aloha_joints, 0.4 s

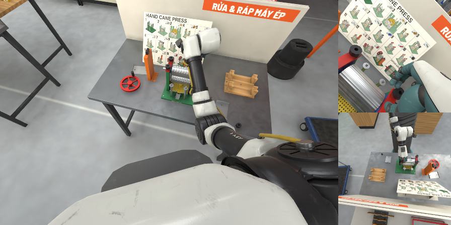R joints 31 4 92 -6 -86 15, 577 -284 221, 1 0 -100, 95 -30 1, 34, tips 14 23 124, 23 70 125, 8 72 125, -10 40 66, -22 39 60. Torso joints 448. Base. Camera 56 -16 733, 47 -12 -87, -25 -97 0
[0.533, 0.073, 1.599, -0.107, -1.500, 0.259, 0.35, 0.014, 0.023, 0.124, 0.023, 0.070, 0.125, 0.008, 0.072, 0.125, -0.010, 0.040, 0.066, -0.022, 0.039, 0.060, 0.448, 0.000, 0.000, 0.000]

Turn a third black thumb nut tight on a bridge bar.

[0.511, 0.153, 1.621, -0.033, -1.504, 0.265, 0.36, 0.015, 0.023, 0.124, 0.023, 0.071, 0.125, 0.006, 0.072, 0.126, -0.010, 0.040, 0.066, -0.021, 0.039, 0.060, 0.448, 0.000, 0.000, -0.001]
